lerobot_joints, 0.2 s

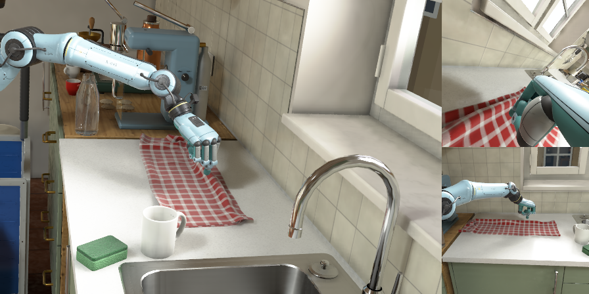R joints -59 32 1 66 -23 39 38, 736 753 69, 8 12 -99, 82 56 13, 0, tips 25 53 95, 20 57 148, 7 52 88, -12 48 78, -27 46 71. Camera 2249 284 711, -89 30 -34, 28 95 11
{"j1.pos": -59.0, "j2.pos": 32.2, "j3.pos": 1.2, "j4.pos": 66.5, "j5.pos": -23.4, "j6.pos": 39.2, "j7.pos": 38.1, "grip.pos": 0, "thumb_x.pos": 24.9, "thumb_y.pos": 52.9, "thumb_z.pos": 95.4, "index_x.pos": 20.5, "index_y.pos": 56.8, "index_z.pos": 148.2, "middle_x.pos": 7.3, "middle_y.pos": 51.8, "middle_z.pos": 88.2, "ring_x.pos": -12.1, "ring_y.pos": 47.6, "ring_z.pos": 78.4, "little_x.pos": -26.7, "little_y.pos": 46.0, "little_z.pos": 71.1}

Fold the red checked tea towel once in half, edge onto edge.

{"j1.pos": -53.9, "j2.pos": 32.5, "j3.pos": 2.2, "j4.pos": 67.0, "j5.pos": -21.4, "j6.pos": 30.0, "j7.pos": 29.9, "grip.pos": 0, "thumb_x.pos": 24.8, "thumb_y.pos": 52.9, "thumb_z.pos": 95.3, "index_x.pos": 20.0, "index_y.pos": 56.5, "index_z.pos": 148.0, "middle_x.pos": 7.3, "middle_y.pos": 51.8, "middle_z.pos": 88.1, "ring_x.pos": -12.1, "ring_y.pos": 47.6, "ring_z.pos": 78.3, "little_x.pos": -26.2, "little_y.pos": 46.6, "little_z.pos": 71.5}
